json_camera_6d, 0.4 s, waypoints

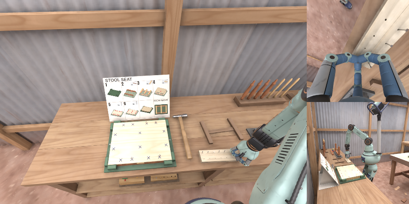R 473 309 746, 0 67 74, -5 -74 67, 0, tips 0 -6 132, 5 3 132, -7 4 132. Base. Head -5 48. Camera 1564, 0 -67 -74
{"arm": {"position": [0.473, 0.309, 0.746], "rotation": [-0.999, 0.033, -0.033, -0.046, -0.741, 0.670], "gripper": 0.000, "thumb": [0.000, -0.006, 0.132], "index": [0.005, 0.003, 0.132], "middle": [-0.007, 0.004, 0.132]}, "base": [0.000, 0.000, 0.000], "head": [-0.086, 0.839]}

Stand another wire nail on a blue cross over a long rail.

{"arm": {"position": [0.473, 0.307, 0.744], "rotation": [-0.999, 0.031, -0.032, -0.045, -0.741, 0.670], "gripper": 0.017, "thumb": [0.000, 0.010, 0.117], "index": [-0.017, -0.010, 0.107], "middle": [0.016, -0.009, 0.107]}, "base": [0.000, 0.000, 0.000], "head": [-0.086, 0.839]}
